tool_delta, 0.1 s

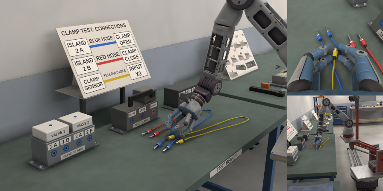R 125 586 1367, -62 65 -45, -59 0 81, 14, tips 18 -15 146, 18 15 146, -18 15 146, -18 -15 146. Base. Camera 620, 0 31 95, 100 -1 0

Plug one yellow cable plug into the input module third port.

R498498501491500508501t500500500i500500500m500500500r500500500 B500500500
